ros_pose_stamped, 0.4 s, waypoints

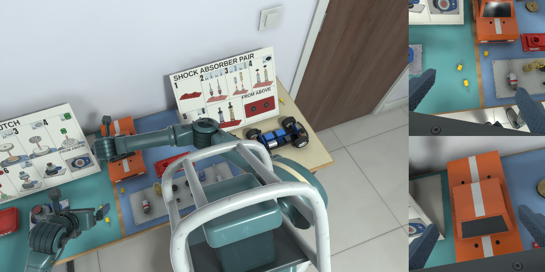R 620 3 951, 55 -22 -80, -37 -93 0, 110. L 440 197 1014, 44 -36 -82, -64 -77 0, 110. Base. Camera -18 91 1832, 42 -33 -85, -68 -74 -5
right_pose: {position: {x: 0.6205, y: 0.0033, z: 0.9506}, orientation: {x: 0.933, y: -0.178, z: 0.307, w: 0.059}}
right_gripper: {position: 0.1100}
left_pose: {position: {x: 0.4404, y: 0.1973, z: 1.0145}, orientation: {x: 0.899, y: -0.322, z: 0.280, w: 0.102}}
left_gripper: {position: 0.1100}
base: {forward: 0.0000, left: 0.0000, turn_left: 0.000}

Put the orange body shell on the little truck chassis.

right_pose: {position: {x: 0.6215, y: 0.0126, z: 0.9457}, orientation: {x: 0.937, y: -0.188, z: 0.290, w: 0.055}}
left_pose: {position: {x: 0.4404, y: 0.1966, z: 1.0151}, orientation: {x: 0.898, y: -0.322, z: 0.280, w: 0.103}}
base: {forward: -0.0003, left: 0.0002, turn_left: 0.000}
